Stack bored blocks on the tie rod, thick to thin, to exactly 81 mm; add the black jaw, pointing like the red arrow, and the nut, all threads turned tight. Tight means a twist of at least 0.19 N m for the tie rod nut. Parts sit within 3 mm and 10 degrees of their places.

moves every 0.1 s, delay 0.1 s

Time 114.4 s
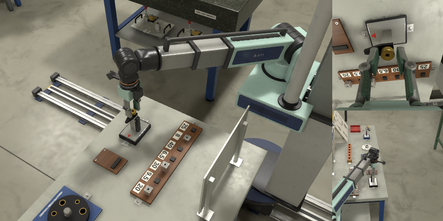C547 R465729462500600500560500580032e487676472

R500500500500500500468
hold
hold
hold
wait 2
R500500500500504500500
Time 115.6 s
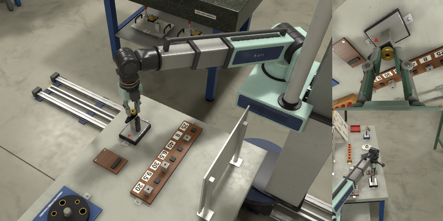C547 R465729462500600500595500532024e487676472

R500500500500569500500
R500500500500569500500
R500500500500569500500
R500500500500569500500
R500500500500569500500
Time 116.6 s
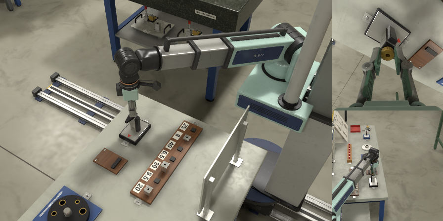C547 R465729462500600500489500401024e488676472

R500500500500569500500
R500500500500569500500
R500500500500569500500
R500499500500569500500
R500499500500569500500
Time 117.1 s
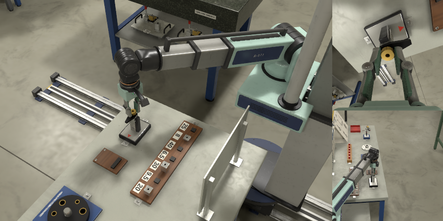C547 R465729462500600500410500456024e488677472

R500499500500569500500
R500499500500569500500
R500499500500569500500
R500499500500566500500
R500500500500548500500
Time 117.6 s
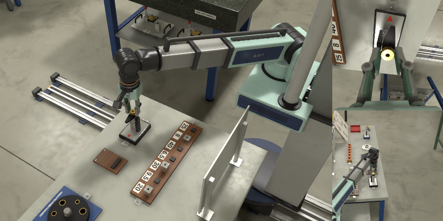C547 R465729462500600500414500551025e488676472

hold
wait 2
R500500500500501500500
hold
hold
R500500500500501500512
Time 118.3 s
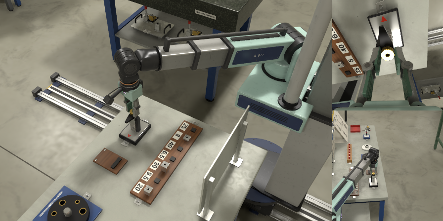C547 R465729462500600500428500569024e487676472

hold
hold
hold
hold
hold
R500496500500500500540
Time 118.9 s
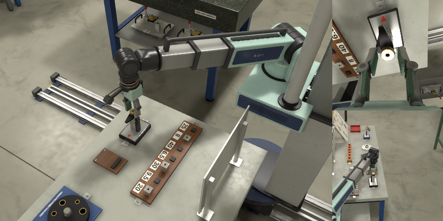C547 R465729462500600500428500570036e487676472

R500489500500500500540
R500477500500500500540
R500464500500500500526
R500455500
R500450500
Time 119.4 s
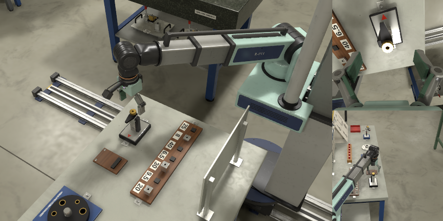C547 R465718462500600500428500570096e487667472

R500455500
R500463500
R500476500
hold
R500496500
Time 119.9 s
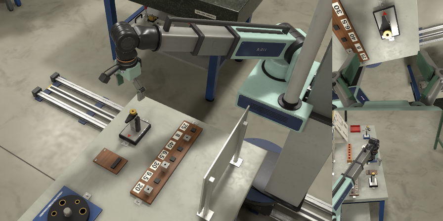C547 R465704462500600500428500570096e487655471

hold
hold
hold
hold
hold
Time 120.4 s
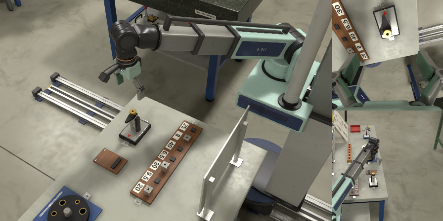C547 R465704462500600500428500570096e487655471

hold
hold
hold
hold
hold
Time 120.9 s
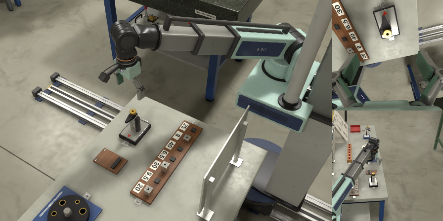C547 R465704462500600500428500570096e487655471

done
